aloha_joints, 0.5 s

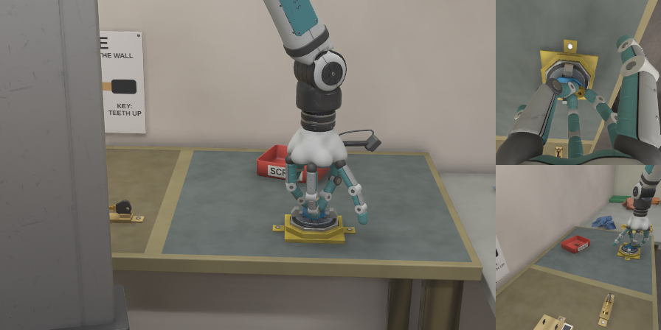R joints 75 49 102 0 29 168, 196 -506 58, 0 0 -100, -45 89 0, 12, tips 0 -13 146, 89 -29 145, 12 12 148, -13 -1 143, -99 -33 140. Torso joints 823. Camera -1098 -96 647, 91 -20 -35, -21 -98 1
[1.307, 0.848, 1.784, -0.007, 0.506, 2.939, 0.08, 0.000, -0.013, 0.146, 0.089, -0.029, 0.145, 0.012, 0.012, 0.148, -0.013, -0.001, 0.143, -0.099, -0.033, 0.140, 0.823]

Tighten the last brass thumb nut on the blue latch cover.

[1.309, 0.850, 1.784, -0.007, 0.505, 2.889, 0.12, 0.000, -0.018, 0.145, 0.089, -0.029, 0.145, 0.014, 0.015, 0.147, -0.016, 0.002, 0.142, -0.100, -0.033, 0.140, 0.823]
